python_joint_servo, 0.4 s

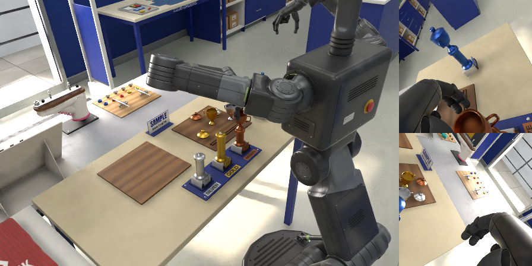R joints 74 57 -38 75 90 -92 -32, 520 -397 377, 1 0 -100, 71 71 0, 69, tips 15 5 124, 23 89 126, 7 88 126, -10 40 66, -21 39 60. L joints 109 42 -125 131 59 -33 43, 335 62 196, -1 0 -100, -49 87 0, 65, tips 15 -7 124, 24 -86 125, 6 -87 125, -10 -41 66, -21 -39 60. Torso joints 392. Base. Camera -517 865 926, 67 -47 -58, -60 -80 -6
right.servo_j([1.285, 0.999, -0.671, 1.301, 1.572, -1.599, -0.551])
right.gripper.move(0.069)
right.move_thumb(0.015, 0.005, 0.124)
right.move_index(0.023, 0.089, 0.126)
right.move_middle(0.007, 0.088, 0.126)
right.move_ring(-0.010, 0.040, 0.066)
right.move_little(-0.021, 0.039, 0.060)
left.servo_j([1.896, 0.738, -2.179, 2.282, 1.037, -0.573, 0.753])
left.gripper.move(0.065)
left.move_thumb(0.015, -0.007, 0.124)
left.move_index(0.024, -0.086, 0.125)
left.move_middle(0.006, -0.087, 0.125)
left.move_ring(-0.010, -0.041, 0.066)
left.move_little(-0.021, -0.039, 0.060)
torso.move(0.392)
base.move(0.000, 0.000, 0.000)

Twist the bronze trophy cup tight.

right.servo_j([1.284, 1.000, -0.670, 1.300, 1.573, -1.600, -0.553])
right.move_thumb(0.015, 0.004, 0.124)
right.move_index(0.024, 0.089, 0.126)
right.move_middle(0.007, 0.088, 0.125)
left.servo_j([1.824, 0.752, -2.131, 2.294, 0.935, -0.640, 0.848])
left.gripper.move(0.033)
left.move_thumb(0.015, -0.019, 0.124)
left.move_index(0.024, -0.070, 0.125)
left.move_middle(0.006, -0.070, 0.125)
